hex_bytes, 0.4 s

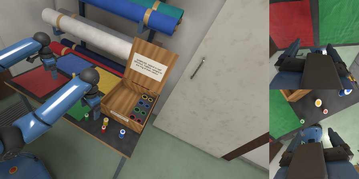R -103 571 410, 0 100 0, 75 0 -67, 94. L -413 597 675, 0 100 0, 75 0 -67, 94. Base. Camera 753, 15 67 73, 97 -22 0

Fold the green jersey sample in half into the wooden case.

8058018768008008000008037FE877800800800000800800800
